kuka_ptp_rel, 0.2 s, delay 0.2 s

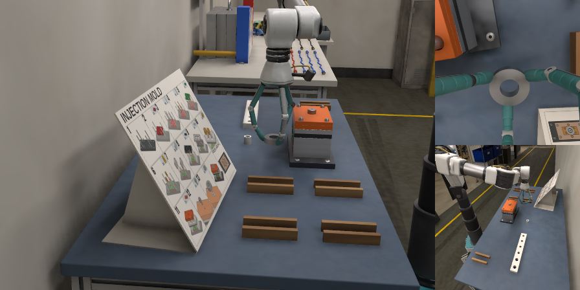R joints 78 24 -99 96 77 -77 48, 568 -24 83, 0 1 -100, 90 44 0, 42, tips 0 -26 198, 25 15 199, -23 14 199. Torso joints 473. Base. Camera 1152 1203 532, -31 -89 -33, -95 32 1

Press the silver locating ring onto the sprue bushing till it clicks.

PTP_REL {A1 1.06, A2 3.08, A3 0.79, A4 5.73, A5 0.56, A6 -1.56, A7 2.34}
GRIP(27.4)
SET_middle({middle_x 1.2, middle_y 0.5, middle_z 0.0})
